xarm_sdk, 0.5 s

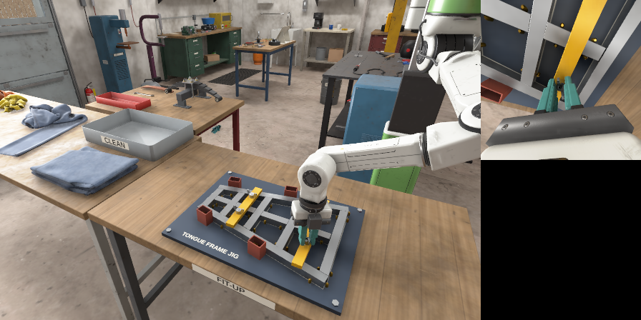R 771 -212 70, 0 0 -100, -53 85 0, 18. Base. Camera 1355 -92 658, -75 -43 -50, -49 87 -1
arm.set_servo_cartesian([770.9, -212.4, 70.0, 179.8, 0.2, -147.8])
arm.set_gripper_position(162)
base.move(0.0, 0.0, 0.0)

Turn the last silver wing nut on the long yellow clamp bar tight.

arm.set_servo_cartesian([770.7, -213.5, 69.2, 179.9, 0.2, -147.9])
arm.set_gripper_position(379)
